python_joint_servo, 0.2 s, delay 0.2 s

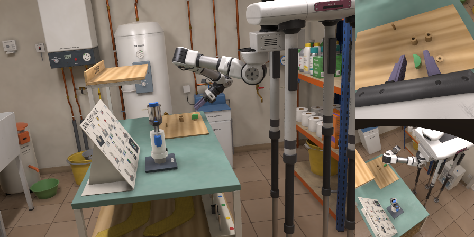R joints 17 105 115 126 119 106 -149, 522 -344 87, 79 8 -61, 9 -100 -1, 38. Torso joints 678. Base. Camera 483 1548 572, 8 -96 -28, -99 -5 -10
arm.servo_j([0.299, 1.839, 2.006, 2.204, 2.082, 1.855, -2.597])
arm.gripper.move(0.038)
torso.move(0.678)
base.move(0.000, 0.000, 0.000)

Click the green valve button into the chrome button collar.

arm.servo_j([0.303, 1.823, 2.027, 2.192, 2.101, 1.847, -2.603])
